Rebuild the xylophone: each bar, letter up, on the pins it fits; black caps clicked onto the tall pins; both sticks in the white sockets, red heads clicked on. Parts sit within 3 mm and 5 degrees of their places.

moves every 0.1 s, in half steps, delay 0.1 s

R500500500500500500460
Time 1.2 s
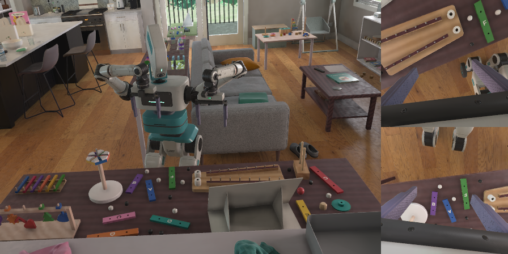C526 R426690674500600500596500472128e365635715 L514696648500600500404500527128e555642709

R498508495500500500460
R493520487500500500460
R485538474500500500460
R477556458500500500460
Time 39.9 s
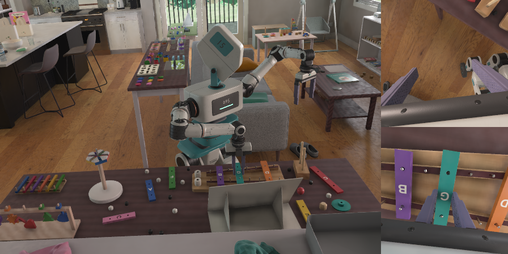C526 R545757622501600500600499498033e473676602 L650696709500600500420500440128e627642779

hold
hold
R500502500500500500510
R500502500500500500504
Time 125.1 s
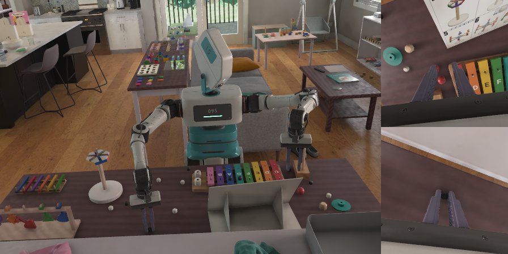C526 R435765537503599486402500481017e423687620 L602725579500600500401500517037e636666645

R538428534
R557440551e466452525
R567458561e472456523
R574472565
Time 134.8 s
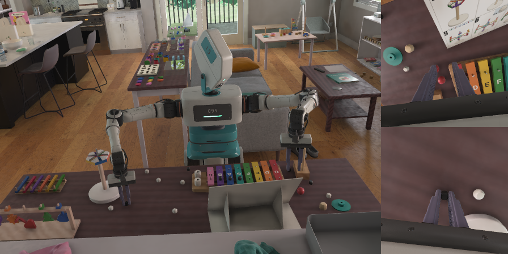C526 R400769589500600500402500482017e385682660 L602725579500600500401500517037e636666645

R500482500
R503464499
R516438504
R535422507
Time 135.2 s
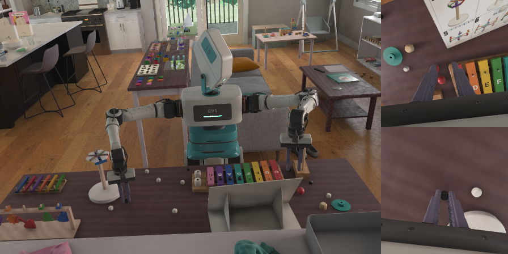C526 R400763589500600500402500482017e384682661 L602725579500600500401500517037e636666645

R560428514
R583444519
R598460521e511474483
R604474522
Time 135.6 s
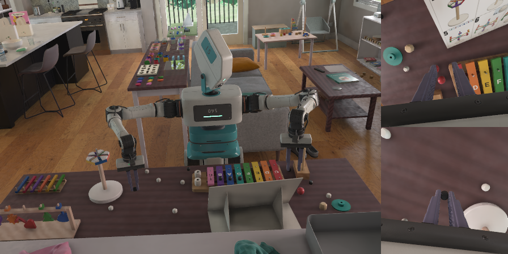C526 R415748592500600499402500482017e384678661 L602725579500600500401500517037e636666645

R605484524
R605490524
R608490524
R608490524
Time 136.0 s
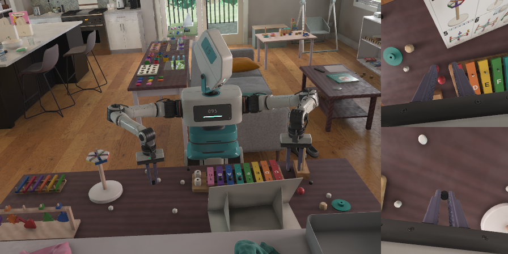C526 R439745597499600500402499482017e388673655 L602725579500600500401500517037e636666645

R606490523e541472449
R606490523
R606490523
R608490524
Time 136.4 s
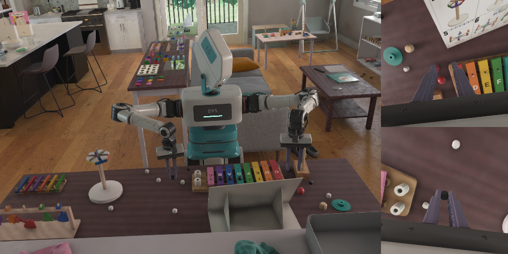C526 R462743603499600500402499482017e398668643 L602725579500600500401500517037e636666645

R608490524
R606490523
R606496523e582476453
R604504522
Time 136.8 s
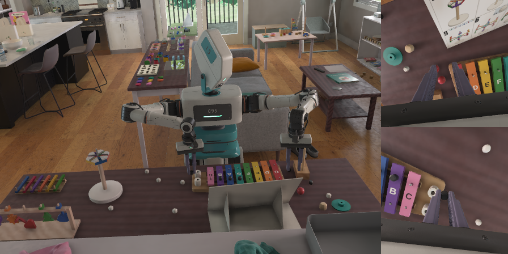C526 R486740608499600500402499482017e413663631 L602725579500600500401500517037e636666645

R595522521
R583538519
R551540511
R520536504
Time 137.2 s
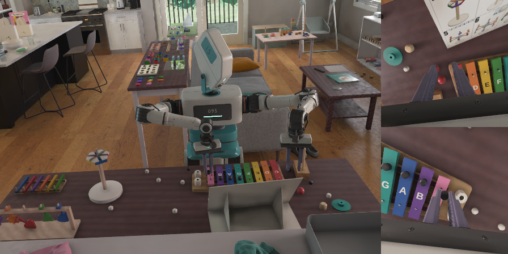C526 R506746613499600500402499481017e432662621 L602725579500600500401500517037e636666645

R504522500
hold
R500500500
hold
R500502500
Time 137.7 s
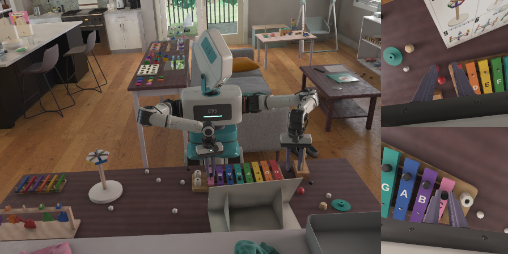C526 R508750613500600500402500482017e435664620 L602725579500600500401500517037e636666645

R500508500
R500516500
R500522500
R500524500
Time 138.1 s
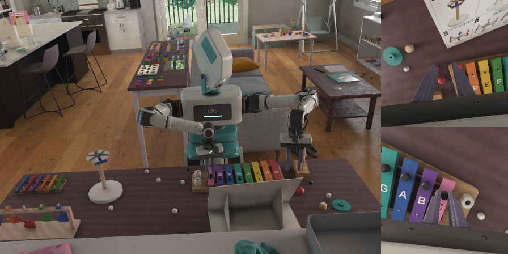C526 R508753613500600500402500482017e435665619 L602725579500600500401500517037e636666645

R498522499
R500522500
R500526500
R500534500
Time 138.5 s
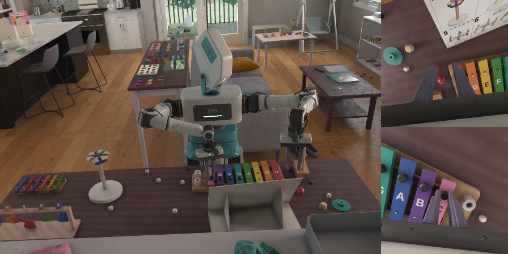C526 R507755613500600499402500482017e435667619 L602724579500600499401500517037e636666645

R500536500
hold
hold
R500516500
R500498500
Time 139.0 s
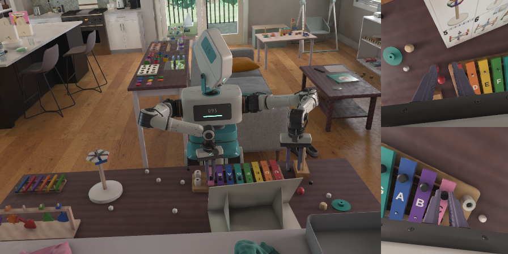C526 R507755613500600499402500482017e436667619 L602725579500600499401500517037e636666645

R500494500
hold
hold
hold
